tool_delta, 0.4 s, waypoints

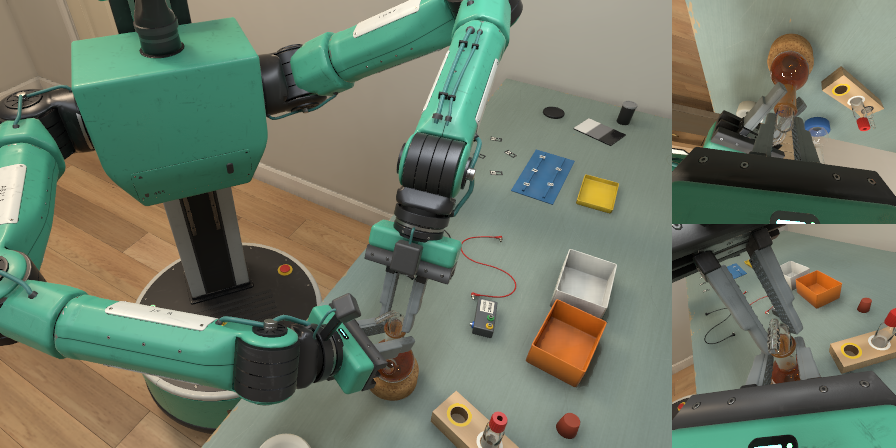R 76 604 426, 78 42 47, 52 0 -85, 28. L 73 564 425, -20 87 -45, 91 0 -41, 22. Camera 713, -1 68 73, 100 1 0

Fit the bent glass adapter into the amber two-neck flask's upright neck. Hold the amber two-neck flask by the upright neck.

R500501500500500500497 L500500500500500500524
